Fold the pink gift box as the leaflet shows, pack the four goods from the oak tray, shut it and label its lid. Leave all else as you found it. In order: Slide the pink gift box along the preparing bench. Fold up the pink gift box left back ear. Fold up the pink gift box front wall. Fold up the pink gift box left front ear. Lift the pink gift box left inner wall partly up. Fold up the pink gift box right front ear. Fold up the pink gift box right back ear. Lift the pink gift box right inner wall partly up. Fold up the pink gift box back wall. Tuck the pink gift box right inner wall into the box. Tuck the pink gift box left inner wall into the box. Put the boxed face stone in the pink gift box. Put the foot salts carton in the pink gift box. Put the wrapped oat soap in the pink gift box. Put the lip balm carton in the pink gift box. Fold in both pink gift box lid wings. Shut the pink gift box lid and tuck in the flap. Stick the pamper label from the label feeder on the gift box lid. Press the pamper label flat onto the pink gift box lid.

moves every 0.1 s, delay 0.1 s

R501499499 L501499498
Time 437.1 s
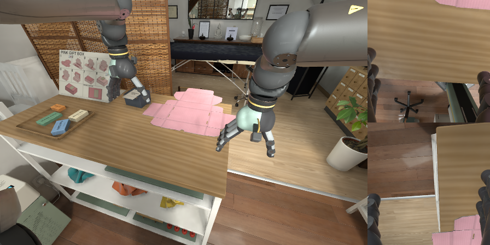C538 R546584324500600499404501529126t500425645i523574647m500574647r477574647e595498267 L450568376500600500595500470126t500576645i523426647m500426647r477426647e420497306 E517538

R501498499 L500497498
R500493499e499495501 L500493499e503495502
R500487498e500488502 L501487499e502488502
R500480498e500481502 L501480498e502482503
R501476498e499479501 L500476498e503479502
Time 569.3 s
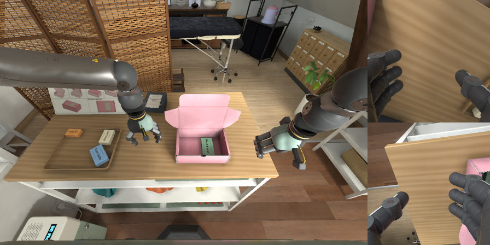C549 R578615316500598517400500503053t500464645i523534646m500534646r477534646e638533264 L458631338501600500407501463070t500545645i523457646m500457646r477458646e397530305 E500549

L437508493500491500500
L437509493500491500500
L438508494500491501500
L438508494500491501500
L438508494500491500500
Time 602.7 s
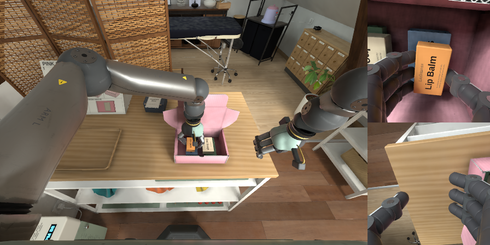C549 R578615316501599517400500503053t500464645i523534646m500534646r477534646e638532264 L510647344500600500400500501034t500528645i523477647m500476647r477475647e448542320 E500549

hold
hold
hold
R485492516499492500500t500503500i500497500m500497500r500497500 Lt500492498i500504499m500504499r500504499
R472485532497485501500t500505500i500493500m500493500r500493500 Lt500499500i500500501m500500501r500500501
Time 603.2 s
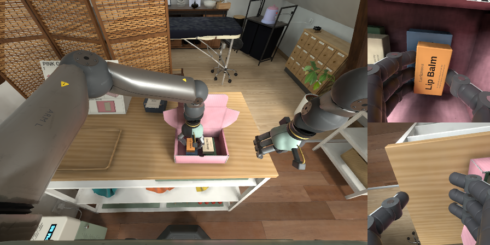C549 R576614319499599517400500499052t500464645i523534646m500534646r477534646e636531267 L510648345500600500400500501034t500529645i523477646m500476646r477475646e448543321 E500549

R465482540496482501500i500495500m500495500r500495500 Lt500501500i500499500m500499500r500499500
R466483540497482501500t500505500i500495500m500495500r500495500 L498497499i500499500m500499500r500499500
R467482539497481501500t500505500i500495500m500495500r500495500e466480535 L499482498t500500499i500499500m500499500r500499500
R469482538498479501500t500505500e466482531 L499464498t500501500i500499500m500499500r500499500e497476497
R477483534500475502500t500503500i500499500m500499500r500499500e474488523 L497453498501501500500t500504500i500495500m500495500r500495500e494470495
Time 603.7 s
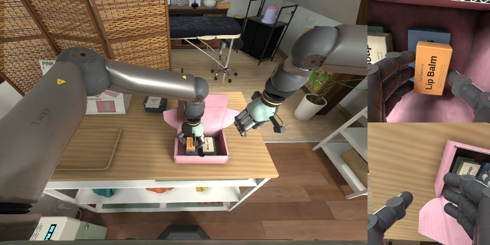C549 R560606337493599509405497468039t500470645i523527646m500527647r477527646e623521282 L511643344500600500400500501038t500531645i523476647m500475647r477474647e448541319 E500549

R486487528502472503500t500513497i500494499m500494499r500494499e484494514 L492453498501503499500t500507500i500491500m500492500r500493500e489471494
R496491523503469504500t500502500i500499500m500499500r500499500e493498506 L482453499501510498500t500506500
R503493518505469504500t500508498i500496499m500495499r500495499e499501501 L469454501502517498500t500503500
R506494515506469505500t500496502i500501501m500501501r500501501e503502498 L462455501503521497500t500500501
R507495513505469504500t500496501 L461456501503522496500t500499501
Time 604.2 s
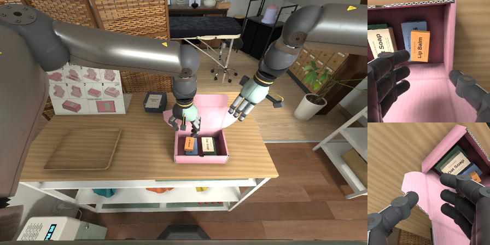C549 R556600351482598506436493424027t500478644i523523646m500522646r477522646e615518289 L501618345503600503402502520051t500536645i523467647m500467647r477467647e436524316 E500549

R508495513505469504500 L464461503503525496500t500499500
R508496513505470504500i500501500m500501500r500501500 L469468507504529496500
R508497513505470505500t500499500 L476478510504531496500
R508497512505471504500 L482486513505533495500
R505497507504482503500 L487492514505533495500e484497492
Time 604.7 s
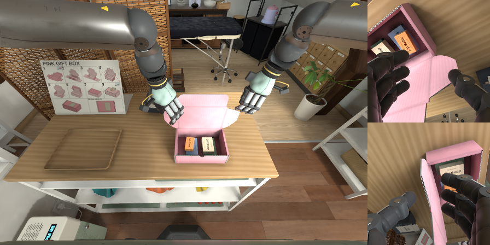C549 R560599359471596501487498401033t500474645i523524647m500524647r477524647e616518289 L486601349514599506425507566051t500535645i523467647m500467647r477467647e414514307 E500549

R501498502502493501500 L489494514505533495500
L490495514505533495500
L490495514505533495500
L490495515506533495500
L491496514505531495500
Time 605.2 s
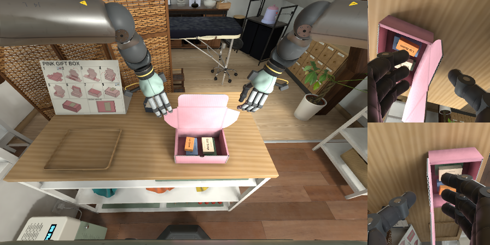C549 R561598360469595500499500400033t500474645i523525647m500524647r477524647e615518290 L480599357527596503478503598051t500535645i523467647m500467647r477467647e407513303 E500549

L494497508503519497500
hold
L500499498501501500500
hold
hold
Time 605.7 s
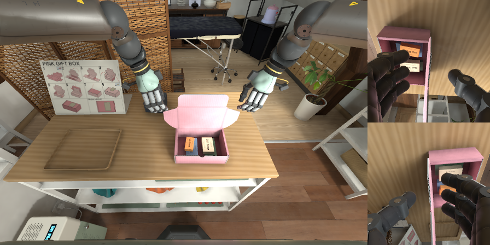C549 R561598360469595500499500400033t500474645i523525647m500524647r477524647e615518290 L479598360531595500501500600051t500535645i523467647m500467647r477467647e406513303 E500549

hold
R499499499 L499500499
R498499499 L498500499
hold
hold
hold
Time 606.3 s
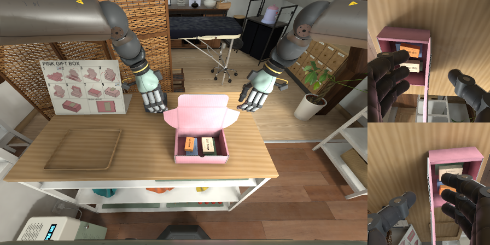C549 R561598360469595500499500400033t500474645i523525647m500524647r477524647e615518290 L478598360531595500501500600051t500535645i523467647m500467647r477467647e406513303 E500549

R497509499t500503500i500497500m500497500r500497500 L503509501499500499500t500497500i500504500m500504500r500504500
R494519499499500500500t500507498i500496499m500496499r500496499 L506519502t500493500i500507500m500507500r500507500e510508509
R492524500t500501500i500499500m500499500r500499500e494508510 L507524502499500500500t500490500i500510500m500510500r500510500e511510510
R492523500t500503500i500499500m500498500r500498500 L508524500t500498500i500501500m500501500r500501500
R492523498500500500500t500512496i500494498m500493498r500493498 L508524498t500493498i500504499m500504499r500504499
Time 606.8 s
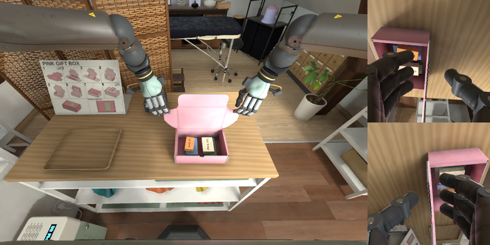C549 R558606361469595499499499400027t500477644i523522646m500522646r477522646e614520292 L481606361531595498501501600037t500529645i523474647m500474647r477474647e409516305 E500549

R493521497t500500501i500499500m500499500r500499500 L507521497t500498500i500503500m500503500r500503500
R495512498 L504513498t500495500i500505500m500505500r500505500
R498503499m500503501r500503501 Li500504500m500504500r500504500
Lt500496499
Lt500490497i500506498m500506498r500506498
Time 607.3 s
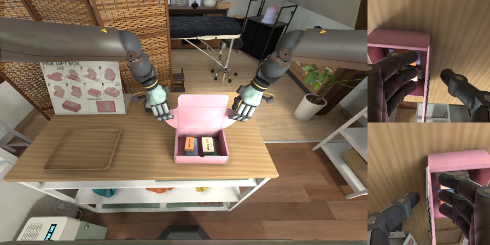C549 R556614360469595499499499400024t500478645i523521646m500520646r477520646e613524294 L484614361531595499501501600029t500524645i523478647m500478647r477478647e410521308 E500549

Rt500499500 Lt500501500i500501500m500501500r500501500
Lt500496499i500502499m500503499r500503499
R499499498500501500500t500504500i500497500m500497500r500497500 L499499498500499500500t500501502i500501501m500501501r500501501
R499499498500503500500t500505500i500494500m500495500r500494500 L499499498500497500500t500496502i500503501m500504501r500504501
R499499496500507500500t500505500i500491500r500496500 L500499496500493500500t500494502i500503501
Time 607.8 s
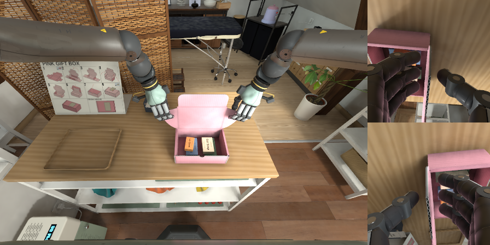C549 R556614360469595500497499400021t500480645i523519646m500519646r477518646e614524294 L483613361531595499499501600021t500520645i523481646m500482647r477482646e410521308 E500549

R499499493500512500500t500505500i500496500m500495500r500496500 L500499494500488500500t500496500i500505500m500505500r500505500
R498499491500518500500t500505500i500496500m500495500r500496500 L500499491500482500500t500495500i500505500m500505500r500505500
R497499489500523500500t500505500i500497500m500495500r500496500 L502499489500477500500t500498500i500501500m500501500r500501500
R495498488500528500500t500504499i500498500m500499500r500499500 L503499488500473500500t500491497i500503499m500504499r500504499
R494498488500531500500t500511495i500495498m500495498r500495498e508502493 L505499487500469500500t500483493i500507497m500508497r500507497e498500499
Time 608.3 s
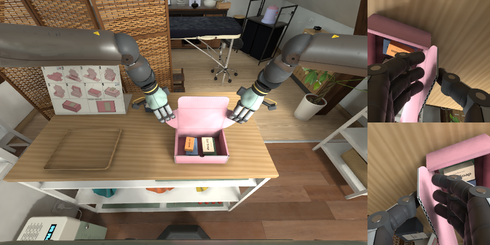C549 R555614356471595511461499408009t500485645i523512646m500512647r477513646e621527289 L484613357529595510464501593010t500514645i523486647m500487647r477487647e405523307 E500549

R492499488500532500500t500513494i500494498m500495498r500494498 L506499488500467501500t500482491i500508496m500509496r500509496
R490498488500534500500t500511495i500496498m500496498r500495498 L508499488500466501500t500488494i500505498m500505498r500508497
R488499489500535500500t500512494i500496498m500496498r500493497 L510499489500465500500t500492496m500503499r500509497
R486498491500536500500t500509496i500498499m500498499 L512498491500464500500t500494498m500504499r500507498
R485498493500535500500t500509496i500497499m500496499r500492497e481491515 L513498493500465500500r500506498e530495510
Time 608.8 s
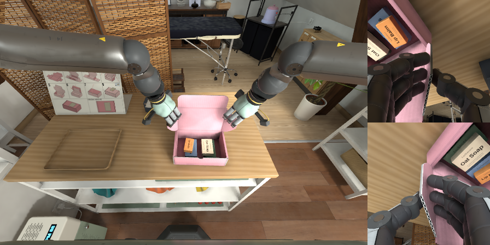C549 R551614352483595524418500443000t500491643i523506644m500508644r477512645e621528288 L488614352518595524419501559000t500508643i523492644m500491645r477490646e407522308 E500549

R485498495500534500500i500498500r500493498e475489518 L514499494501465500500t500494498r500504499e535494510
R485498496500535500500r500495499e471489521 L514499496501465501500t500495498m500502499r500502499
R484498498500535500500t500508497 L514499498500465501500t500497499i500500501m500501500r500501500e544493508
R484499500500534500500t500507498r500498500 L514499499500466500500t500498500i500499501m500500501r500500501e548482501
R484499501500533500500t500506498m500498499e459485520 L513499501500467500500t500499500r500499500e548481498
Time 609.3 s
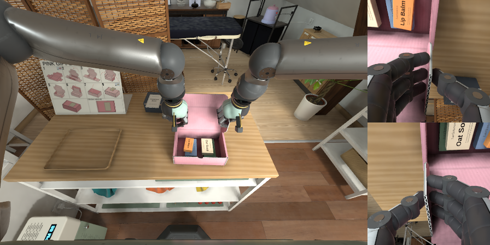C549 R544614350503595530401500511000t500490643i523506644m500507645r477508645e606522300 L495613351498596530400500492000t500509644i523492645m500492645r477491646e431516312 E500549

R488499501500524500500t500504499i500499500m500499500r500501500e467486513 L510499501500475500500t500501500i500497501m500499500r500499500e536489497
R493499500500511500500t500502499i500500501m500501500r500502500e482493507 L504500500500488500500m500498500e518497499
Rt500501500 Li500497501r500499500
Rt500500501i500501500m500502501r500503501 Lt500502501i500499501m500498501r500499501
Rt500499500m500503501 Lt500502501r500499501
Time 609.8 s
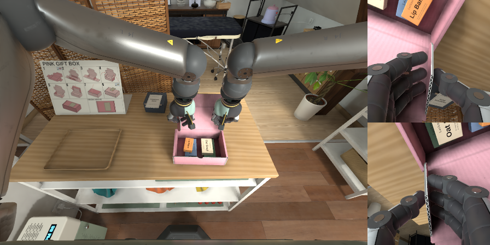C549 R542614351510595529405500533001t500489644i523507646m500508645r477509645e597518303 L498613351491596528405500470004t500512644i523489646m500490646r477490646e440513311 E500549

R499499496499495500500m500501501r500501501 L496499497500507500500t500507501i500496501m500495501r500495501
R502499492499486500500t500501499i500500501m500499499r500499499 L491499495500518500500t500510500i500493500m500492500r500492500
R505497490500478500500t500501499m500499499r500499499 L487497494500526499500t500514499i500490500m500489500r500489500
R508494491500472500500i500501500m500500499r500500499 L486494495500530499500t500516499i500488500m500488500r500488500
R510488493500471500500t500500499m500501500r500502500 L486487495500530499500t500516498i500489500m500489500r500490500e465492489
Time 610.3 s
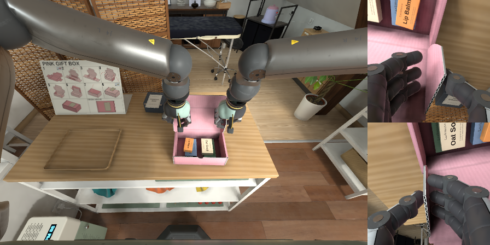C549 R544613348501596530400500503004t500487644i523508646m500509645r477509645e607519297 L494612349501596530400500504029t500526645i523479646m500479647r477479647e428512309 E500549

R513481494500471500500i500502499m500502500 L485481495500529500500t500508499m500493500r500493500e465489485
R514474494500473500500t500496499i500506500m500505500r500505500 L485475494500527500500t500499500e466489483
R514469494500475500500t500490500i500511501m500510501r500510501 L484470494500525500500e467489481
R513474497497486503500t500487501i500514502m500514502r500513502 L486472497496514497500e474494485
R514486503491505508500t500486501i500514501m500515501r500514501 L490482501489497493500e483504495
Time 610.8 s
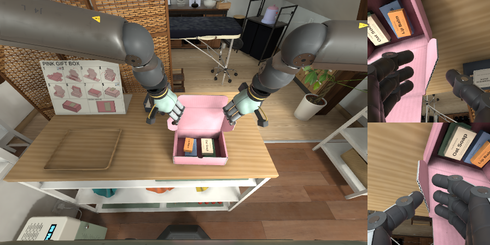C549 R551600346486596525408497461020t500480644i523518646m500518646r477518646e621518284 L486599348516596525411503546041t500531645i523472646m500472647r477472647e410506301 E500549

R514496508486519511500t500487501i500514501m500514501r500514501 L495491505483485491500e491511503
R515500510484523512500i500510500r500509500 L496495507481480490500e493514506
R515500509484524512500 L496495506481480490500e493514505
R514499507485524512500 L496493504482481490500
R512499505485523512500 L496492503482481490500
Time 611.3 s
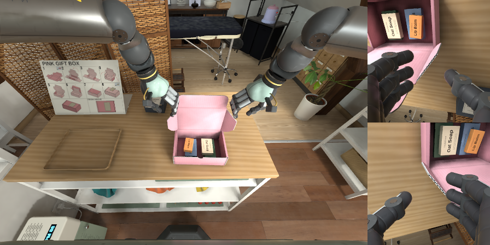C549 R559599350471595507404471504046t500468645i523531647m500531647r477531646e624523283 L484595350529596499405529510040t500530645i523472646m500472647r477472647e405512301 E500549

R510501506485523512500 L496493504482480490500
R507505508485523512500 L495494505482480490500
R503508508485523511500e501512505 L495495505482481490500
R499510508485523511500 L495494504482481490500
R496511507485524512500 L495494503482481490500
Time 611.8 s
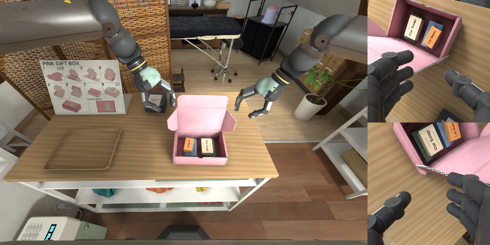C549 R561601354454589498422460548046t500467645i523532647m500531647r477531646e625529284 L483592353547587484414541469040t500530645i523472646m500472647r477472647e400520303 E500549

R494513506485523512500 L495494503483481490500
R494513506486523512500 L496494503483481490500
R494514507485524513500 L495494503482481489500
R495513507485523512500 L495495503482481489500
R496510505489518509500 L495495503482481490500
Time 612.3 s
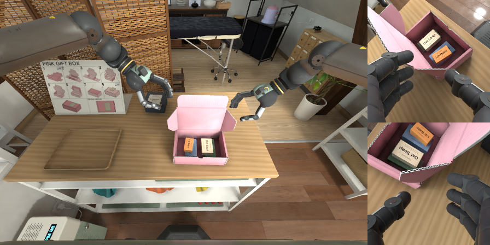C549 R558608358434575499461466586047t500467645i523532647m500531647r477531646e629541284 L481589355569569478440537429040t500530645i523472646m500472647r477472647e392533302 E500549

R497504502495509505500 L496495503482481490500
L496494502482481490500e483527489
L496494502482481490500e482527487
L497495503482480490500e482530486
L500497504482480490500e485531485
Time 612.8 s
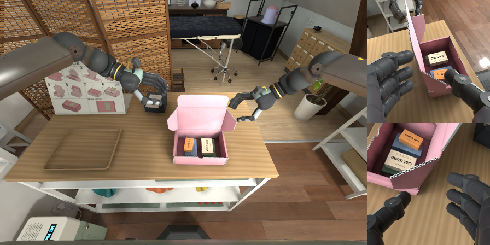C549 R557610359429571502473471592047t500467645i523532647m500531647r477531646e630546283 L480585358588546488480512403040t500530645i523472646m500472647r477472647e379551295 E500549

L510502505486484491500e493526492
L525510507492491494500
L528512507496496498500
L516507503
L504500500
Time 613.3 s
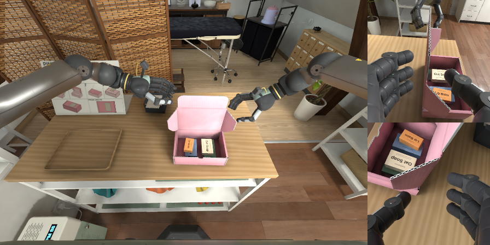C549 R557611360429571502473471592047t500467645i523532647m500531647r477531646e630546283 L488590361593538496496498400040t500530645i523472646m500472647r477472647e380561295 E500549

L499499498501500499500
L498499497
hold
L505501499t500497500i500503500m500503500r500504500
L516506499t500496500i500505500m500505500r500505500
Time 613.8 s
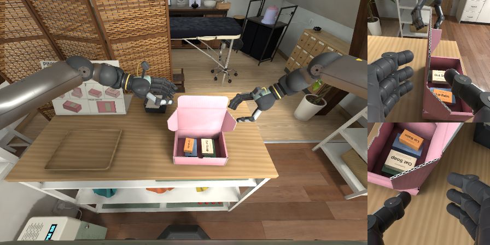C549 R557611360429571502473471592047t500467645i523532647m500531647r477531646e631546283 L489590361593537496497499400040t500530645i523472646m500472647r477472647e380561295 E500549

L524509499t500496500r500505500
L526510498t500500501i500499500m500501500r500501500
L520508498500500501500t500492498i500503499m500504499r500504499
R499499498 L509503498t500499500i500501500m500501500r500501500
Lt500497500m500502500r500502500
